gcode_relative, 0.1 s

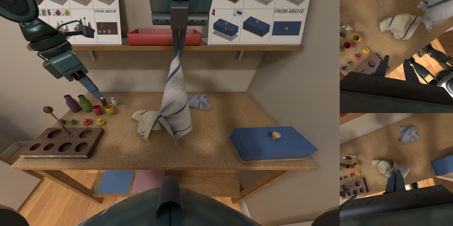R 460 -23 435, 42 -3 -91, -9 -100 -1, 2. L 426 235 327, 17 -19 -97, -77 -64 -1, 40. Base. Head 0 41. Camera 113 0 510, 75 0 -66, 0 -100 0

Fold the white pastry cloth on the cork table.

T1 G91 G1 X0.0 Y0.0 Z0.0 A0.0 B0.0 C0.0 S0.2
